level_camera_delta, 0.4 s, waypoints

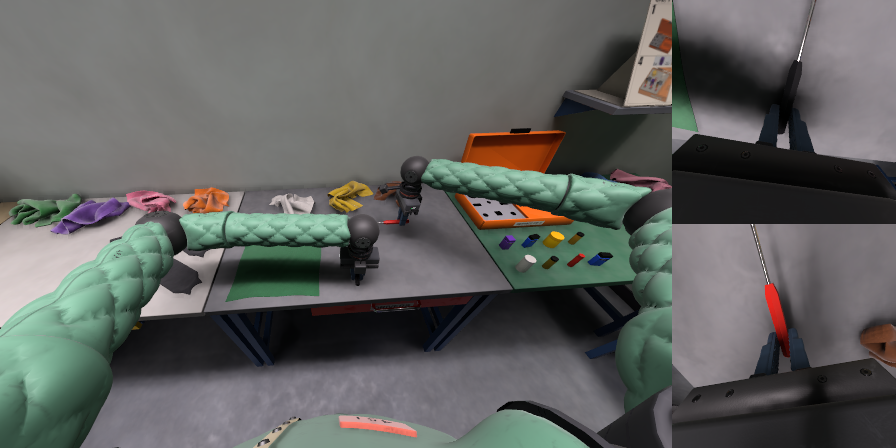R 242 574 604, 0 100 0, -8 0 100, 15. L 67 626 399, 0 100 0, 100 0 0, 15. Base. Head -5 44. Camera 1441, 0 70 71, 100 0 0

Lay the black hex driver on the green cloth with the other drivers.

R500500500500500500485 L499480501500500500485 B500500500
